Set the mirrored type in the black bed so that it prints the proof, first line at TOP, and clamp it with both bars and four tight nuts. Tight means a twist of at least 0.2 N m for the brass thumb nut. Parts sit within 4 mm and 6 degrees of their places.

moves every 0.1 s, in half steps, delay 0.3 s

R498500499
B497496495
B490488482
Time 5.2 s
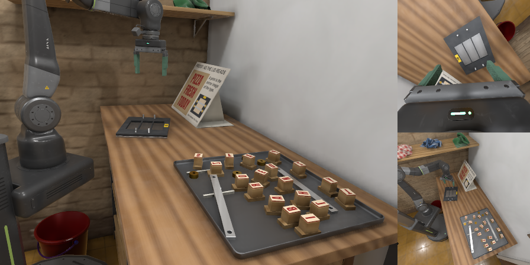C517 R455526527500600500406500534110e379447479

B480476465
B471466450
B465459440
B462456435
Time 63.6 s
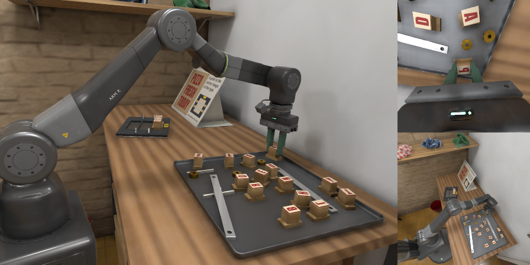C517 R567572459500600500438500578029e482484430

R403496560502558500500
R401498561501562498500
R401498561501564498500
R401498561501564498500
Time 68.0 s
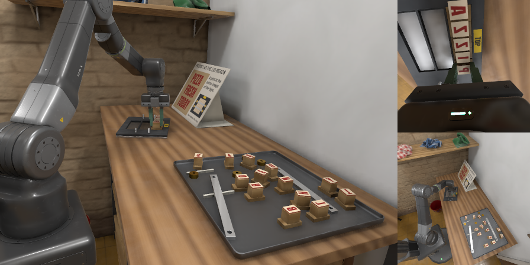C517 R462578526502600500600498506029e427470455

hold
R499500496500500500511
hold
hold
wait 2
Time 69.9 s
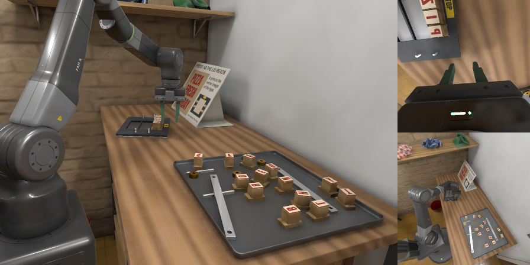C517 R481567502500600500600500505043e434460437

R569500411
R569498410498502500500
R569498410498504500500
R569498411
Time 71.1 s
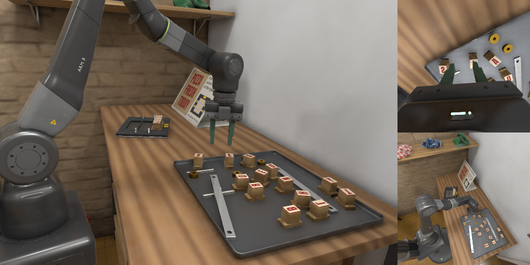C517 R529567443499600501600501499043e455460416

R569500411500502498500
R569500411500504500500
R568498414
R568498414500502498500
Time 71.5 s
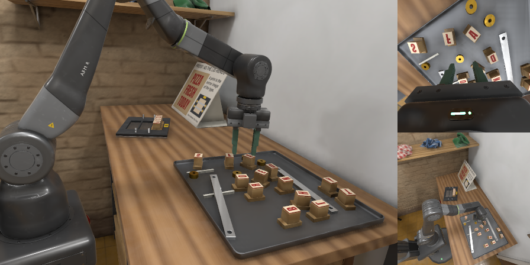C517 R542567426500600500600500498043e464463410

R566498414500502498500
R564498417
R555500429
R541500447
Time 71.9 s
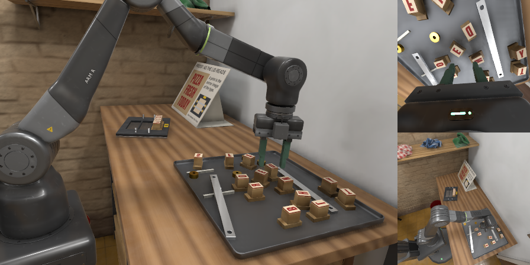C517 R559567405500600500600500495043e475469403

R524498470
R507496488
R500496498
hold
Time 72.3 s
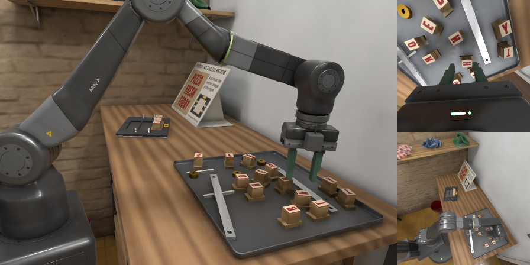C517 R568567394500600500600500495043e483474399

hold
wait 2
R495498503
R495498505
hold
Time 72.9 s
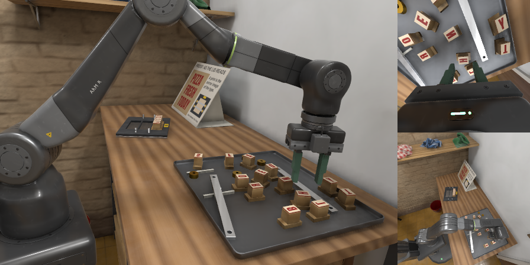C517 R569567393500600500600500495043e483474398

hold
hold
R498516499
R498534499
R498542500
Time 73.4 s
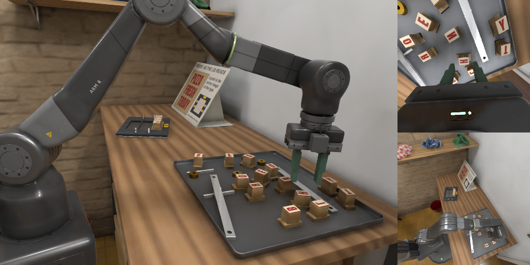C517 R569567394500600500600500495043e482474399

R496540501
R496534501
R498526500
R498514500
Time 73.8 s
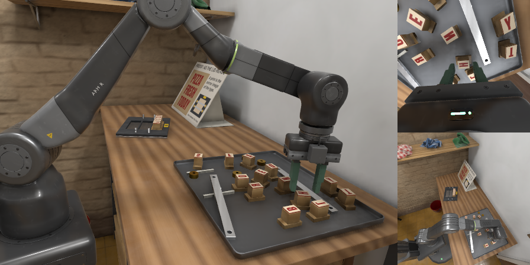C517 R569577394500600500600500495043e485477399

hold
R496498501
R496498501500502500460
R498498500500502500460
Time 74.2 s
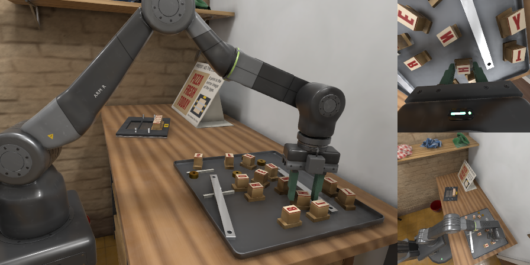C517 R569579394500600500600500495043e486478399

R498498500500500500460
hold
hold
R496498501500500500471
hold
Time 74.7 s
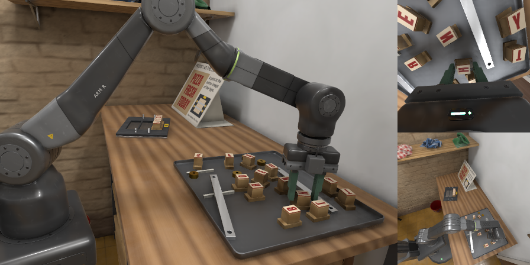C517 R569579394500600500600500495037e486478399

R498498500
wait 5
R498472500
R495444503
R480428521500496498500
R465434543500492498500
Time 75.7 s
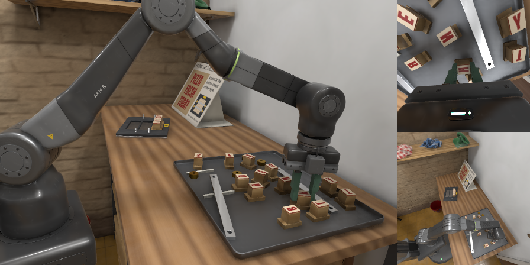C517 R569579394499600500600501495029e486478399

R446456566500482500500
R434482584500468500500
R429496591500454500500
R429498591500446498500
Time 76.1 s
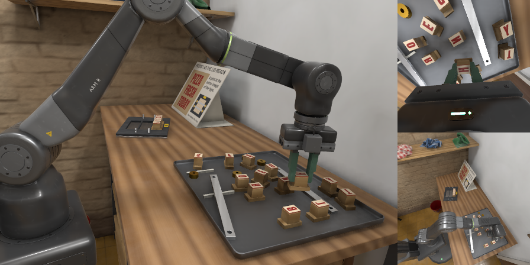C517 R564566400501600500600499499029e477470402

R429498589500442498500
R427498589500440500500
R427498589500440500500
R429498589500440498500
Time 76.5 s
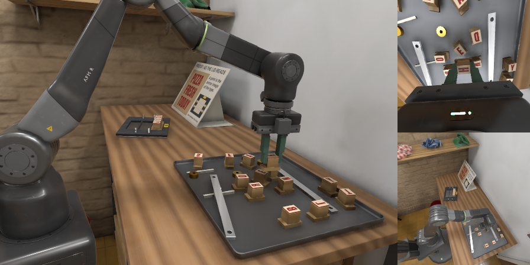C517 R547565421502600500592498539029e465463409

R429498589500440498500
R429498589500440500500
R429500591500440500500
R429498591498440499500
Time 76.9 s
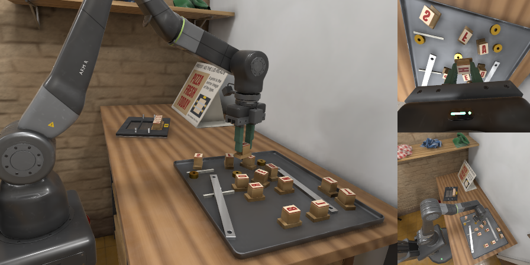C517 R534565438503600500570498571029e455459415

R429498589498440499500
R428498587500440500500
R431500589500440500500
R431498589498440499500
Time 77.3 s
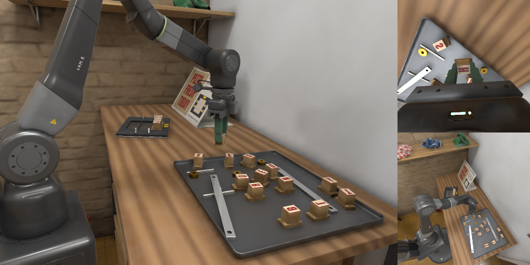C517 R519565458504600499532499595029e446458421

R429498589498440499500
R429498589498440499500
R431500589498440499500
R430500587498440500500
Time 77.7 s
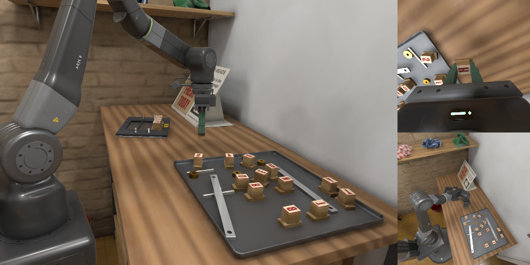C517 R504565477505600499488501599029e440458428

R428498587498440500500
R428498587498440499500
R431498589498440499500
R431498589498440499500
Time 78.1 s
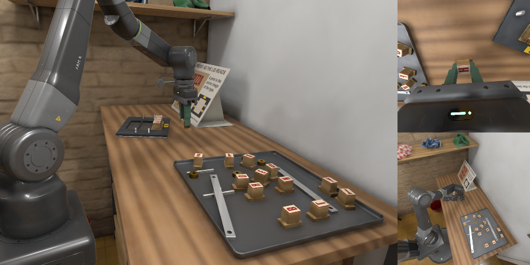C517 R489565496506600500446504584029e434460436

R430500587498440499500
R430498587498440499500
R430498587496442499500
R431498589496444499500
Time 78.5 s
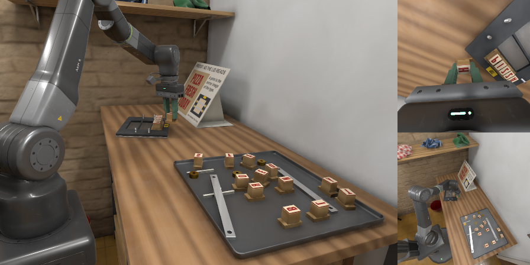C517 R474565516507600500415506552029e428464446

R430498587498450499500
R432502584498460500500
R440518576500474500500
R449536564500488500500
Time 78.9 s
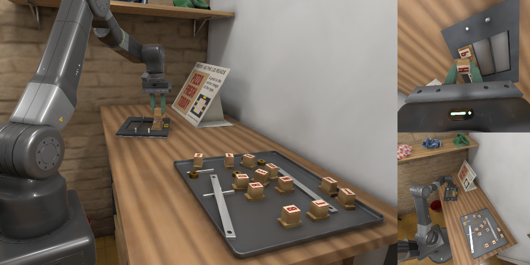C517 R459565535509600500401509511029e422471457

R470544536500496500500
R488542511
R500526498
hold
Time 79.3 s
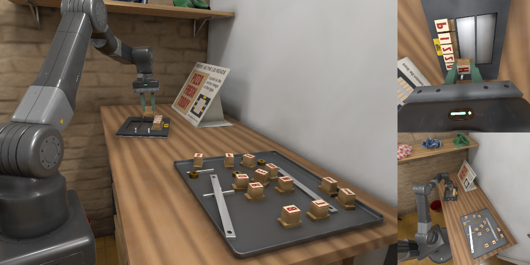C517 R447570550509600500401509495029e418480468

hold
hold
hold
hold
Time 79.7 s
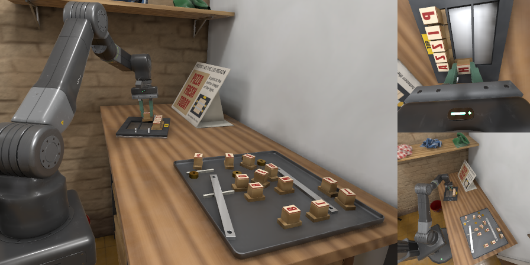C517 R447575551509600500401509494029e418481469

R501496494
R502496493
hold
R499498496
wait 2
R500500498
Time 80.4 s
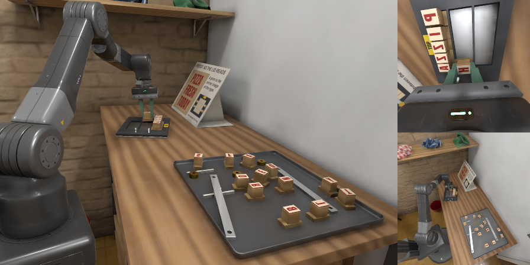C517 R447575551509600500401509494029e418481468

R498504499
R497506497
R497506497
R497504497
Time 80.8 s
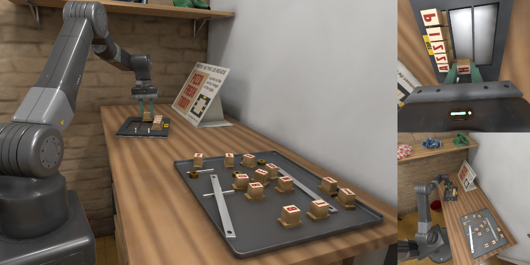C517 R447576551509600500401509495029e418481468

R495502497
R497502497501498504500
R498504499500498510500
R500508500499500515500
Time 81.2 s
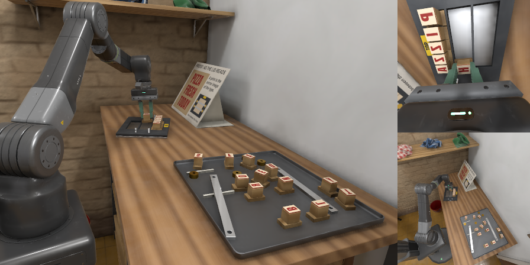C517 R447577550509600500401509494029e418481469

R498510500499500513500
hold
R498500499500500502500
hold
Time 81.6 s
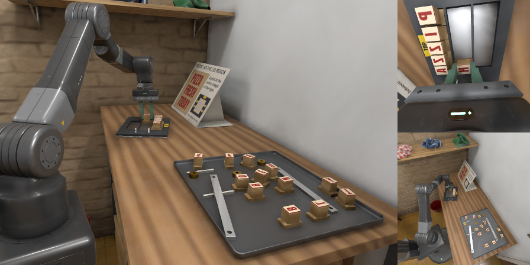C517 R447579551501600500400501494029e420483470

hold
R500498498500500500500
hold
hold
hold
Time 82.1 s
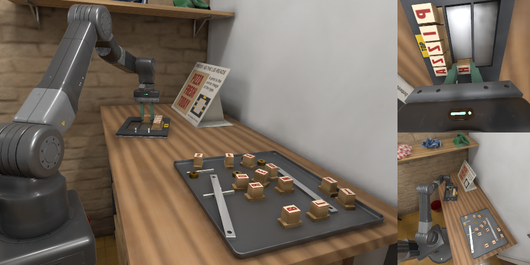C517 R447579551501600499400501494029e420483470

hold
hold
hold
hold
R500498498500500500511
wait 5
R499494496
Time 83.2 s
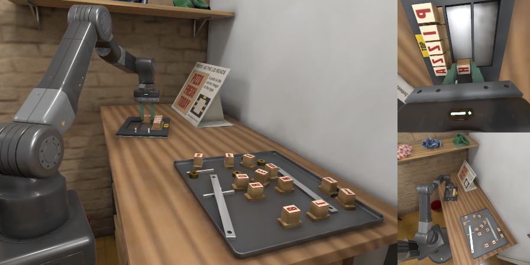C517 R447579551501600499400501494040e420483470

R499474496
R501452494502502501500
R513446468502508501503
R532452437500514500500
R545468413500528500500
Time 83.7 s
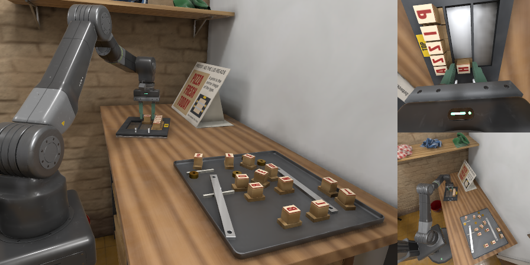C517 R447575551501600499400500494040e420481468

R551486403500542500500
R554498399498550500500
R554500399498552500500
R554498399500552500500
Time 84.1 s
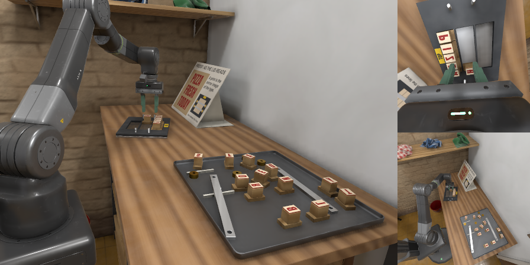C517 R454567537500600500400500510043e424470456

R554496399500552500500
R554498399500552498500
R554498399500550498500
R554498399500550500500
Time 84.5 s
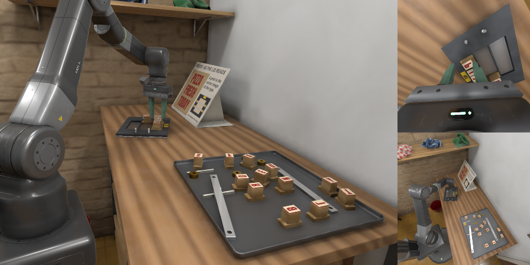C517 R468567513499600500414499551043e428462443

R554498399500552500500
R554498399498552500500
R554498401498552500500
R554498401500552500500
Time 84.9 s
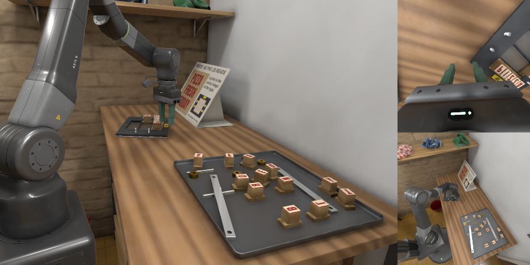C517 R478567495500600501435499576043e431457431

R552498399500550498500
R552498399498550499500
R554498401498550500500
R553500403500544500500
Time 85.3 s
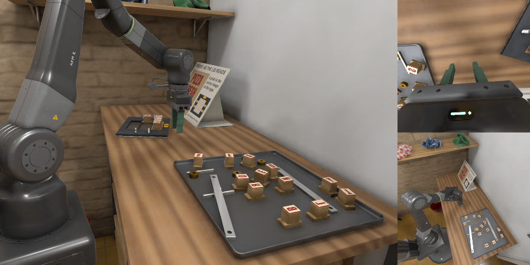C517 R490567474499600501469499595043e435454422

R548500408500536498500
R538498425498524499500
R529498448
R514500474500502500500
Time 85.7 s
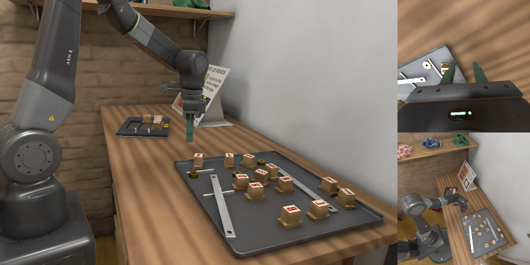C517 R501567453499600501503499600043e438453414

R504500491
hold
hold
hold
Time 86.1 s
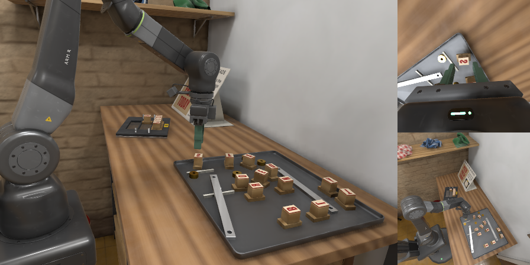C517 R506567444499600501511499599043e440453412

hold
R498500500
R499500502
hold
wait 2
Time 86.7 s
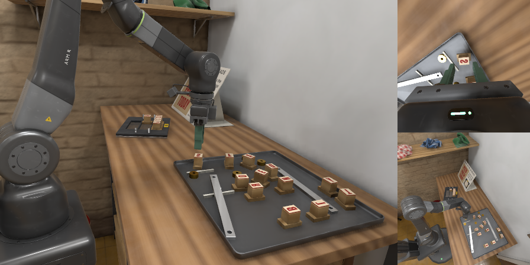C517 R506568444500600500511500599043e440453412

R498516499
R498534499
R498542499
R500542498
R500536498500500498500
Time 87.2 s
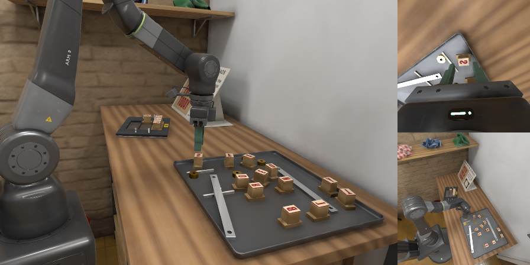C517 R506571444500600500511500599043e441454413

R498526499
R498512499
hold
hold
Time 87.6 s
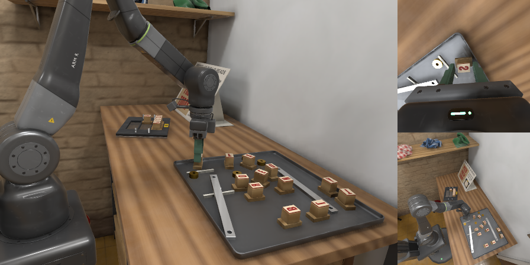C517 R506579444500600500511500599043e445456417

R498500500500500500460
R498500500500500500460
R498498500500500500460
R500498498
R500498498500500500468
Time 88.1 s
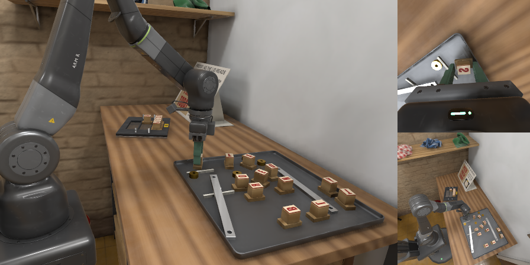C517 R506580444500600500511500599043e446456417

hold
hold
hold
hold
hold
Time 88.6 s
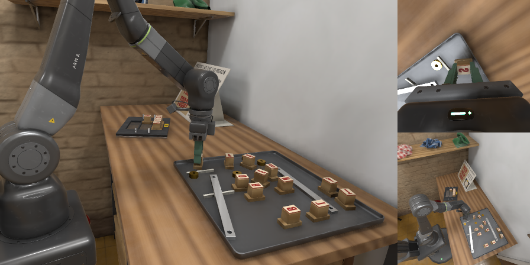C517 R506579444500600500511500599029e446456417

R498476499
R497450503
R488432517500498500500
R475434535500492500500
R461456561500476500500
R450482582500462498500
R446496593500454498500
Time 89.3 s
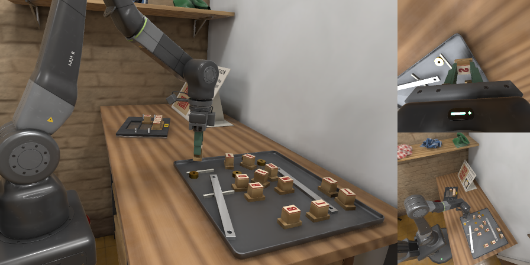C517 R505569446500600500510500600029e438453413

R444498594500450498500
R444500592500448498500
R446500591501448498500
R446500591501450498500
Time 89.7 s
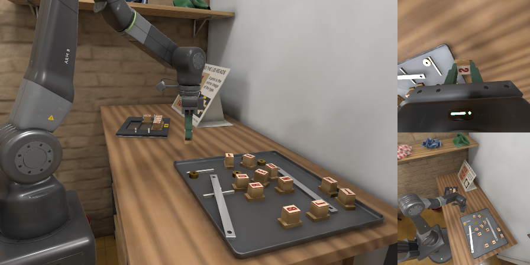C517 R493565466502600499477501597029e433453419

R445500589500448498500
R446498591500448498500
R446498591500448498500
R446498591498448499500
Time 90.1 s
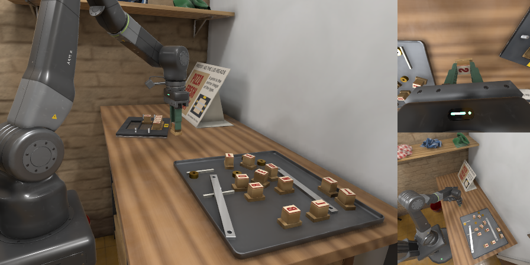C517 R483565484504600500446502584029e430455427

R445500589498450499500
R445500589500450498500
R445498589500448498500
R446498591498448499500
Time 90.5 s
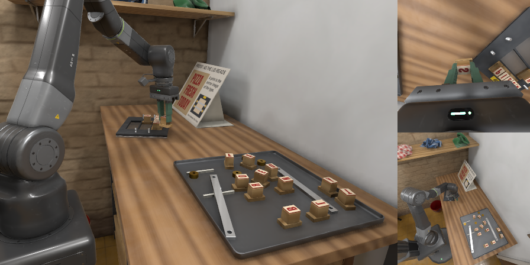C517 R470565506506600499416505553029e426459437

R446500591498450499500
R445500589497452497500
R449502586497456497500
R454520575500470498500
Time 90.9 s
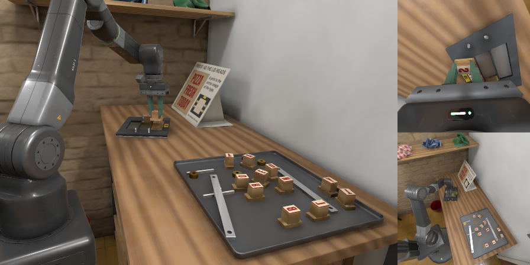C517 R459565524507600500403507522029e422465449

R463538558500486500500
R479544534
R494540510
R500524498
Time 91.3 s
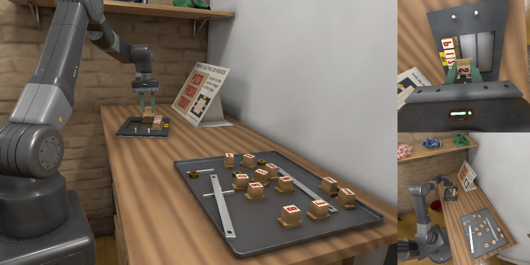C517 R449568541509600500401509496029e418474461

hold
R499498496500498500500
hold
hold
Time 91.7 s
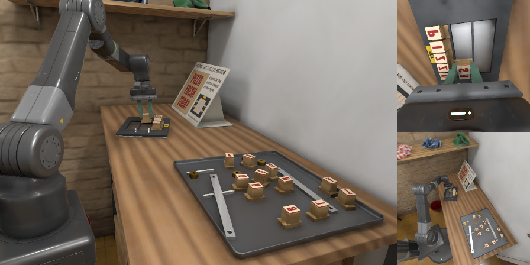C517 R447575544509600500401509495029e418477464

R500498498
hold
hold
R501496496
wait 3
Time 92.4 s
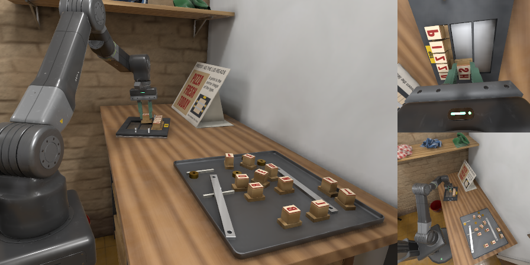C517 R447575544509600500401509494029e418477464

R500502498
R500504498
R500506498
R497506497
